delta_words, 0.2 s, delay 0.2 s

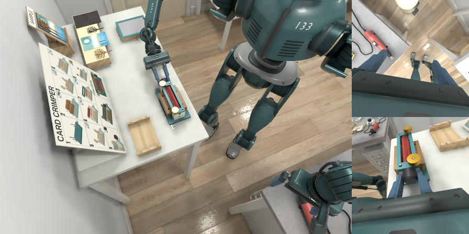R -46 777 576, 33 50 -80, -92 -1 -38, 33. L 335 630 74, 0 100 0, -79 0 61, 110. Base. Camera 832, 1 89 46, 100 -1 0

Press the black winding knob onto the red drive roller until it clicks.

R right 2 up 1 near 5 close 32 L right 0 B500500500
